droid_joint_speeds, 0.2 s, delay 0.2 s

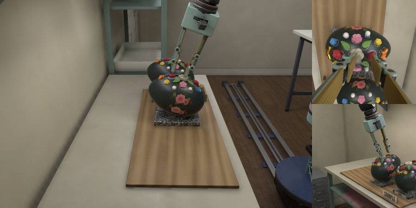R joints -26 39 85 -19 43 -44, 904 344 1101, 30 -10 -95, 94 -10 31, 42. Torso joints 149. Base. Camera 967 1412 1446, 3 -90 -43, -100 -3 -1

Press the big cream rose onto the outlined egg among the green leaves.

[-0.01, -0.01, -0.01, 0.00, 0.02, 0.00, 0.76, 0.000, 0.000, 0.000, 0.00]
